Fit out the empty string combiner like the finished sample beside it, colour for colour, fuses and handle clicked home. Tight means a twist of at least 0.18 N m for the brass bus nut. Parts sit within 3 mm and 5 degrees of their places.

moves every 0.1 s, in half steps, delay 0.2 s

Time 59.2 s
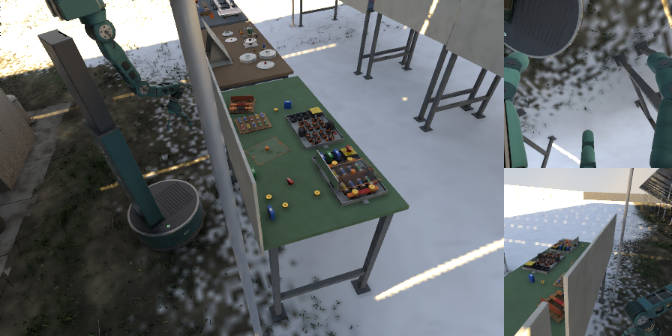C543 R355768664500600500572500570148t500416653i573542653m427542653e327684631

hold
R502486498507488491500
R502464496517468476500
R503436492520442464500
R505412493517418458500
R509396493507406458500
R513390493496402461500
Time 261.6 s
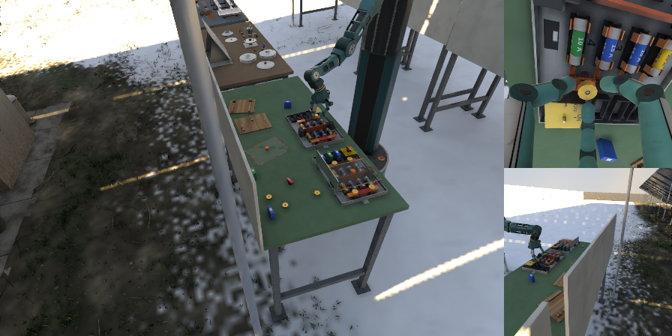C543 R573740615486599499401485496036t500474653i523513652m478513652e614662654

R500500500500378500500
R500500500500378500500
R498500500500378500500
R498500500500376502500
R498500500500378502500
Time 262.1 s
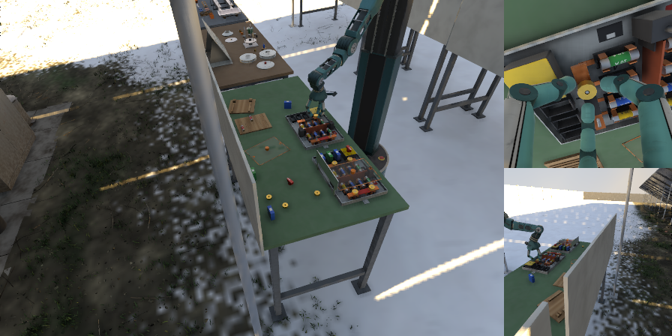C543 R573740615495599487458486410036t500474653i523513652m478513652e615660649

R500500500500378502500
R500500500500378500500
R500504500500378500500
R500506498500378502500
R500508500500376502500
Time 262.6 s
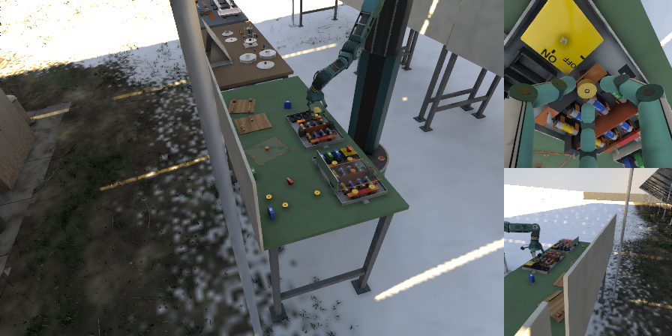C543 R573740614509599488561485422036t500474653i523513652m478513652e624669654

R500508500500400502500
R498504500500446502500
R500502500
hold
hold
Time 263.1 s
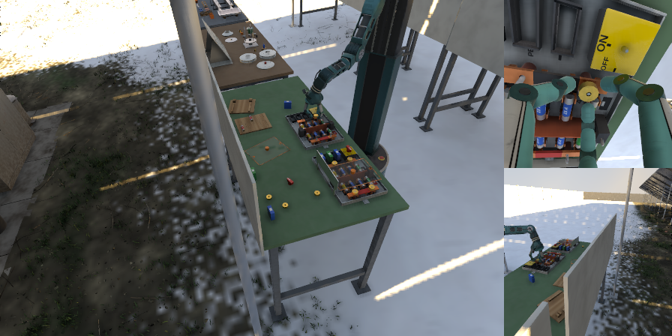C543 R572741614514599500599486499036t500474652i523513652m478513652e629674660

Rt500505500i496498500m504498500
hold
Rt500505500i496498500m504498500
Rt500504500i496498500m504498500
Rt500501500i499499500m502499500
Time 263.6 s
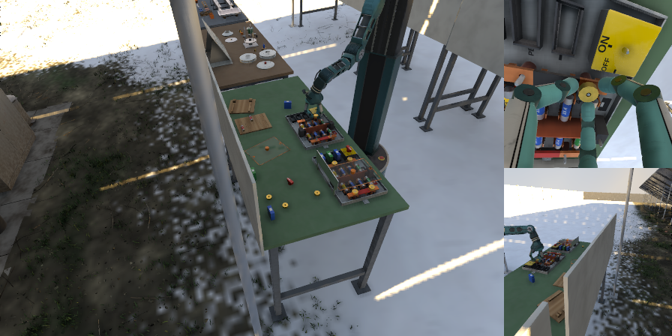C543 R573741614514599500599486499028t500478652i520511652m480511652e629674660

Rt500505498i494496497m506496497
Rt500509496i488493494m512493494
Rt500512494i485491492m515491492
R500498500500520498500t500510496i488493494m511494494
R502498502500564498500t500507497i491495496m508495496
R502498502500600500500
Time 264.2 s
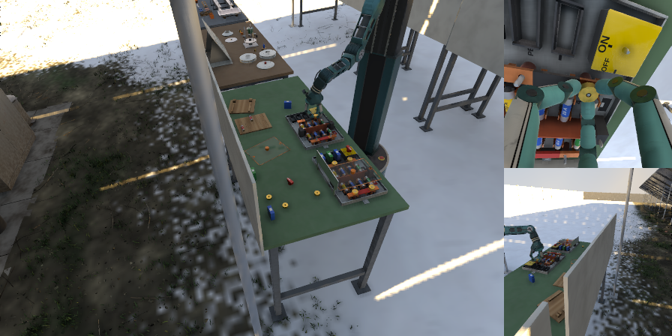C543 R573742614514599500599486498020t500481652i517510651m485509651e629674660

R504498502500614500500t500508496i491494495m509495495
R504498502502616500500t500510495i489493494m510494494
R504498502502616498500t500511495i488493493m512493493
R504498500502616498500t500511495m513492493
R504498500500616500500i488493494
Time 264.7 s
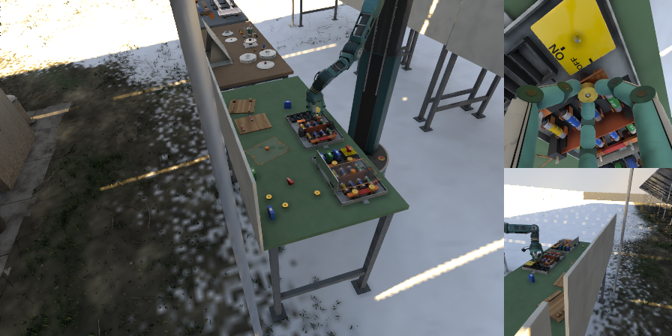C543 R573742615509599489560486421020t500481651i516509651m484509651e625670655

R504498500500616500500t500511495
R502496498500616498500
R502496498500616498500
R502498498500616500500m514491492
R502498498500616500500
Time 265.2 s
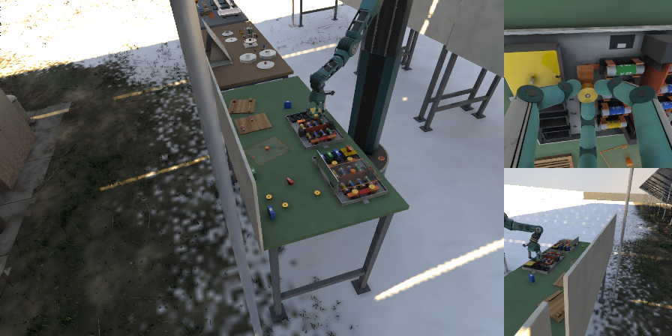C543 R573742615495599487462486408020t500481651i515509651m484509652e616661649

R502498498500616500500
R502498498500616498500
R500498498500616500500m514491492
R500498498500616500500m514491492
R500498498500616500500m513491492
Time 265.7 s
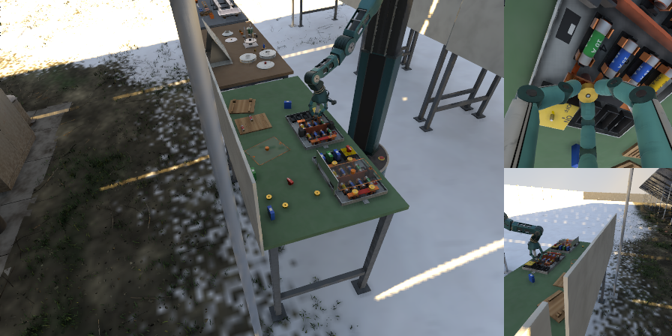C543 R573742615487599498402487486020t500482651i516509651m484509652e612660651

R500498498498616500500m513490492
R500498498500618500500m513490492
R500498498500618500500m513490492
R500498500500616500500m513490492
R500498500500616502500m513490492
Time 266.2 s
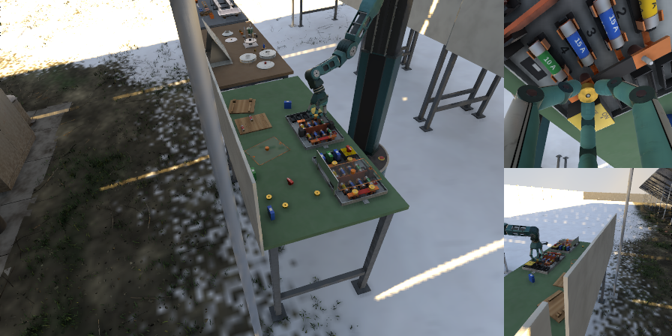C543 R573742614492599511438486578020t500482651i516509651m484509652e618668659

R500498500502616502500m513490492
R500498500502616502500m513490492
R500498500502616500500m513490492
R500496500500594502500m513490492
R500496500500552502500m513490492
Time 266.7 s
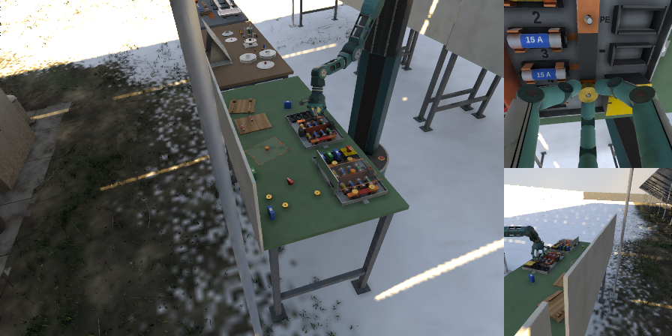C543 R573742614506599513536486592020t500482651i516509651m484509651e626674664

Ri487492493m513490492
Ri487492493m512490492
Rm512490492
R500494500502492500500t500506497i493496496m507494496
R502488500502478500500t500501500i499500500m501499500
R502486500502452500500t500499500i501500500m499500500
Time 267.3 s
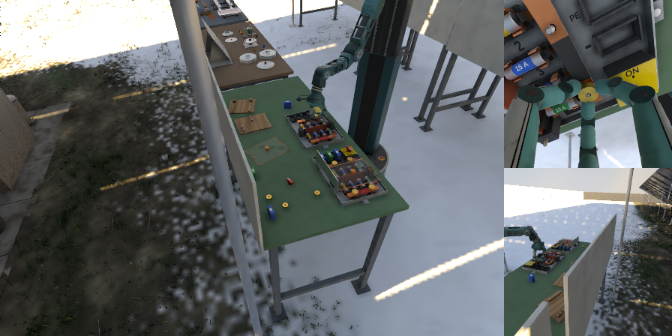C543 R573742614510599510564486576020t500482651i516509652m484509651e629676665

R502490500500416500500t500499500i501500500m499501500
R504500502500392500500t500498500i501501500m498501500
R502502502500382500500t500497500i503502500m497502500
R500502500500382500500t500495500i505503500m495503500
R500500500500382500500t500495500
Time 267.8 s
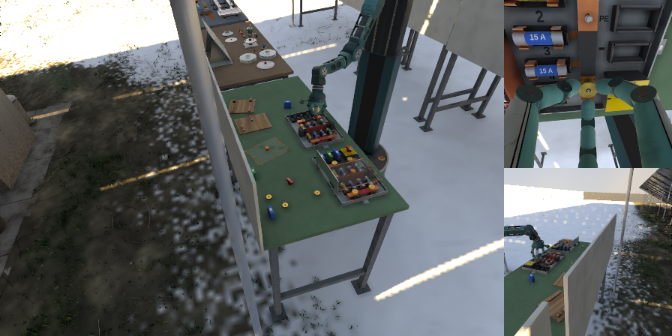C543 R573740614502599514516486598023t500480652i517510652m483510652e626674664

R500500500500382500500m496502501
R500500502500382498500t500498501
R500500502500382498500
R502500502500382500500
R500500500498382500500i501500500
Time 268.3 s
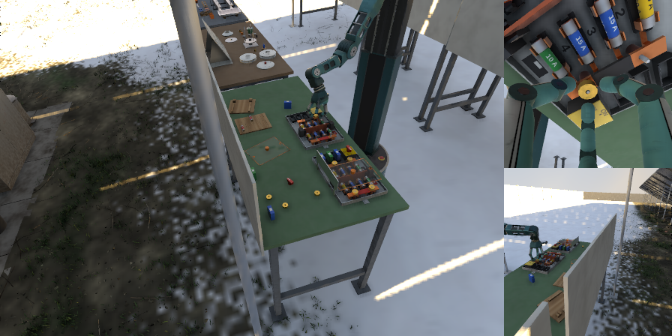C543 R573740615489599509423486562035t500474652i522513652m478513652e618668659

R500498500500382500500
R500498500500382498500
R500500500500382500500
R500500500500382500500
R500500500500382500500
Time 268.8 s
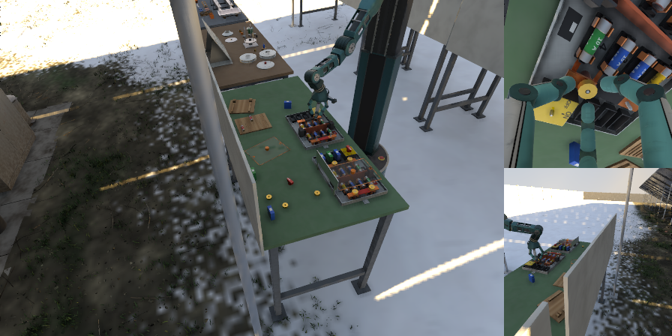C543 R573740615487599495408486463036t500473653i523513652m478513652e612660651

R498498500500382500500
R498500500500382500500
R500500500500382500500
R500500500500382500500
R500502500500382502500
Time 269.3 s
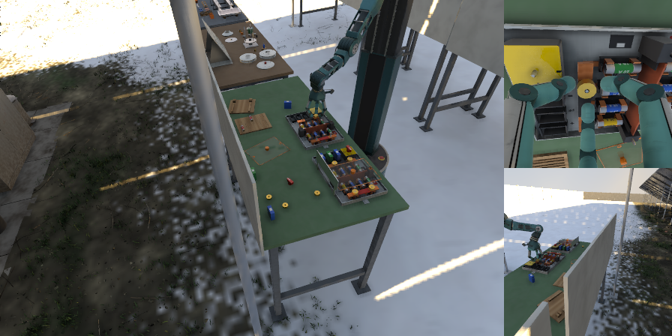C543 R573740615499599486487486402036t500473653i523513652m478513652e617662649

R500504500500382502500
R500506500500382500500
R500508500500382500500
R500508500500404500500
R500504500500448502500
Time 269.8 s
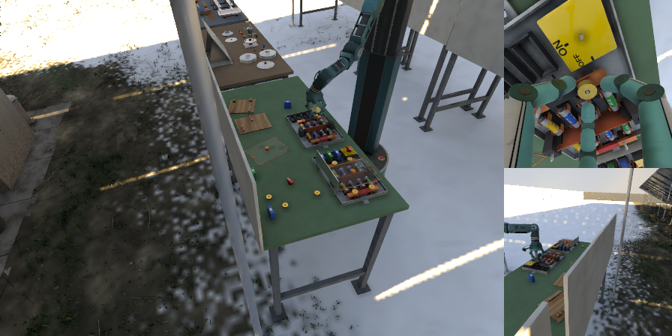C543 R573741614512599492579485441036t500473653i523513652m478513652e625670655

hold
hold
Rt500503499i499499500m502499500
Rt500506499i497498500m504498500
hold
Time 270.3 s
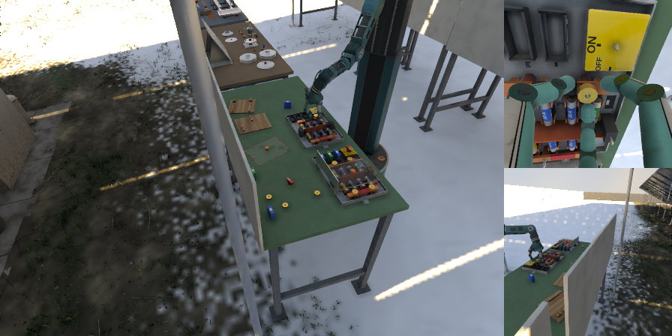C543 R573741615514599498597486481036t500473653i523513652m478513652e628673659

Ri496498500m504498500
R502500496498500498500t500507499i496498500m504498500
Rm501500500
Rt500507499i497498500
Rt500506497i497498498m506497497
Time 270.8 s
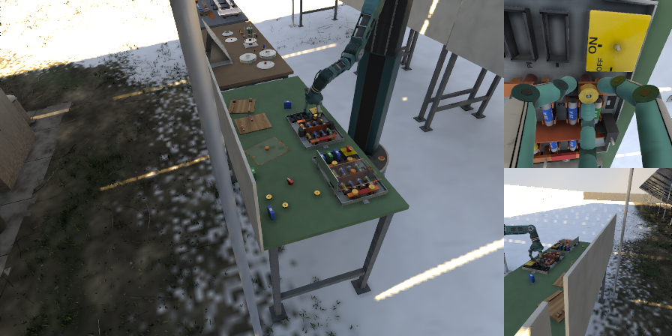C543 R572741615514599498597486481029t500475653i519511652m481511653e628673659

Rt500510496i492495496m512493495
Rt500515493i487492492m517490491
Rt500515493i487492492m518490490
Ri488493493m518490491
hold
hold
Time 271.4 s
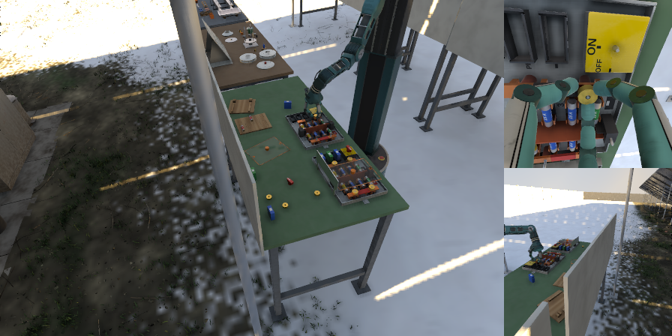C543 R572742616514599498597486480023t500478652i514508650m482511653e628673659

hold
Rt500507497m514492492
R500498498498506500500t500508497i486492493m515492492
R502498496498544500500
R502498496498590500500m515492492
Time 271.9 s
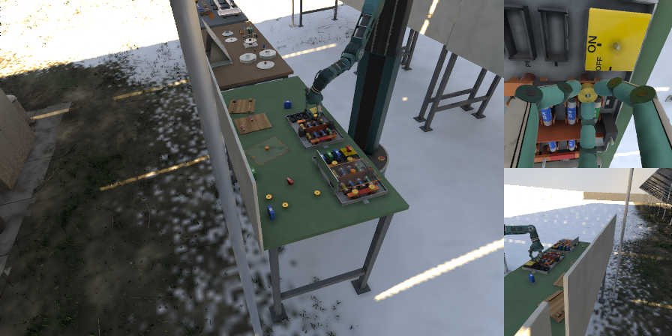C543 R573742615514599497597486481020t500482650i515509650m484509652e628673659

R502498496500618498500t500509496m515492492
R500498496500624498500
R500498496500624498500
R502498496502624500500m515493492
R502498496502624498500i487492492m515493492
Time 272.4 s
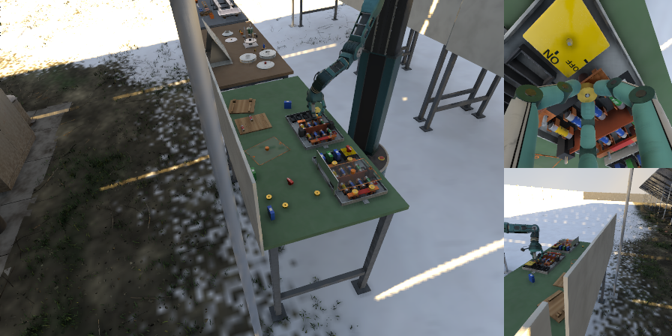C543 R573742615508599487551485415019t500481651i515509651m484509652e624669654

R500498496500624498500i487492492m515493492
R500496496500624498500i487492492m515493492
R500496496500624498500m515493493
R500496496500624498500m515494493
R500496496500624498500i487492492m515493492
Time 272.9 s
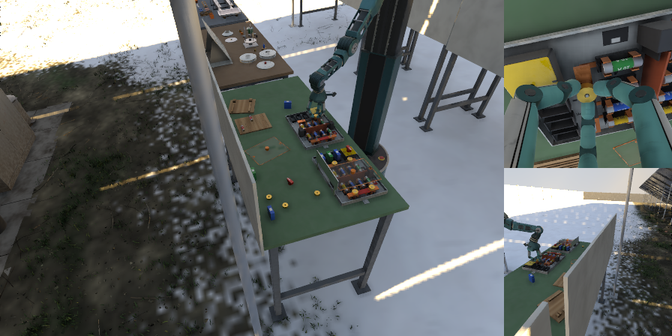C543 R573742614492599487449485416019t500481651i514508650m484509652e615660649

R500498496500624498500i488492493m516493492
R500498496500622498500i488492493m516493492
R500496496498622498500i488492493m516493492
R500498496498622498500i488492493m516493492
R500498498498622498500i488492492m516493491
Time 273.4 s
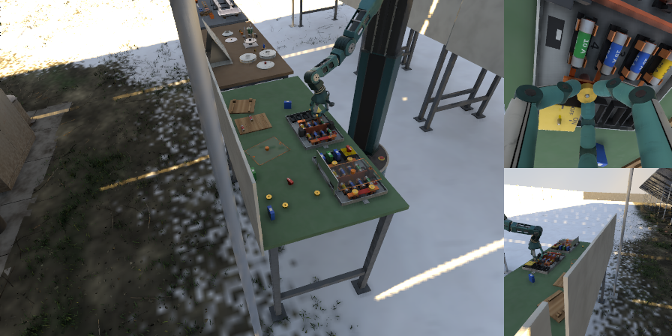C543 R573742614486599501401486507020t500481651i514508650m483510653e613661653

R500498498500620500500i487491492m517493491
R500498498500620500500i487491492m517493491
R500498496500622500500t501508496i487491492m517494491
R500498498500622500500t501508496i487491492m517494491
R502498498500620500500i487491492m517494492
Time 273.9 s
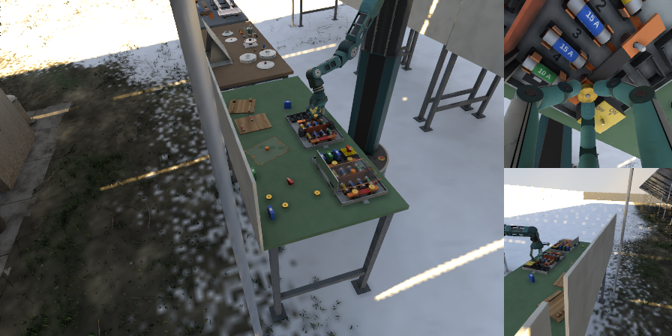C543 R572742614495599513461486591019t500482651i514508650m483510653e620670661

R502498498500618500500t501508497i487491492m517494492
R502496496502614502500t501508497i486491492m516494492
R500496496500580502500t501508496i486490491m516495492
R501496494500534502500t501508496i486490491m516495492
Rt501507496i486491491m516495492
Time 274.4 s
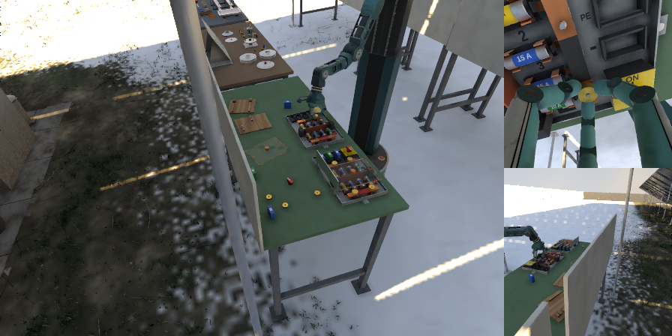C543 R572742614509599511558486580020t500482651i515509651m484509652e628675664

Rt501507497i486490491m516496492
Rt501506498i487491493m513496494
R502492496502486500500t500502499i494496497m506499498
R502488496502470500500t500499500i499500500m499500500
R502488496502436500500t500499500i500500499m499501500
R502496500502402500500t500498500i501501499m497502500
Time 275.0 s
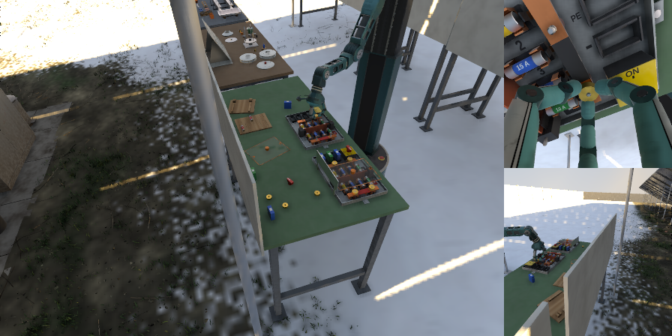C543 R573741614509599510562487578020t500482651i516510651m484509652e629676664

R502502502500382500500t500496500i503502500m495503500
R502502502500378500500t500494501i505503501m494504500
R500500502500378500500t500494501i505503501
R502500502500378500500t500496501i504502501
R502500500498378500500t500498501
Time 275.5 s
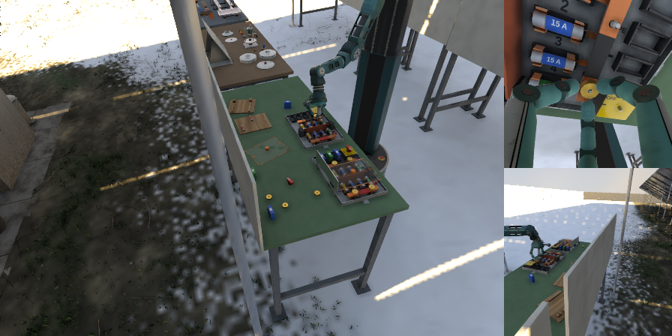C543 R573740614498599513485486598028t500478651i519511651m480512652e624673663

R502500500498378500500
R500500502500380500500
R500500502500380500500
R500500502500378500500
R500500500500378500500
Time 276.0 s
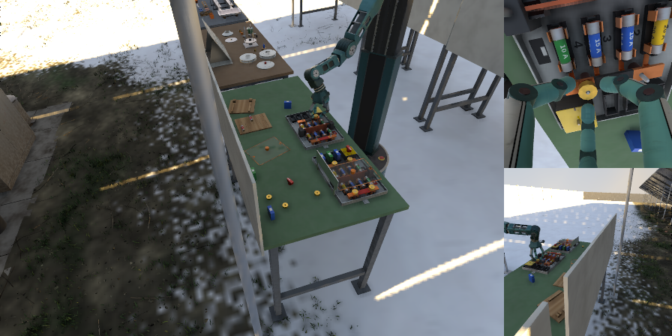C543 R573740614487599504406486532036t500474652i522513652m477513652e615665657

R500500500500378502500
R500498500500378502500
R500500502500380500500
R500500500500380500500
R498502500500378502500
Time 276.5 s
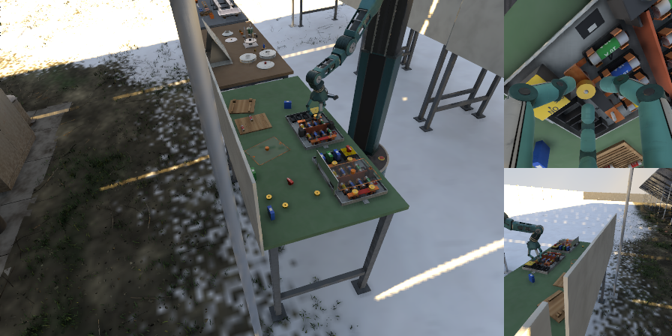C543 R573740614490599489429485432036t500474652i522513652m477513652e613660650

R500504500500378502500
R500506500502378502500
R500508500502382502500
R500506500502418502500
R500502502500464500500t500499500
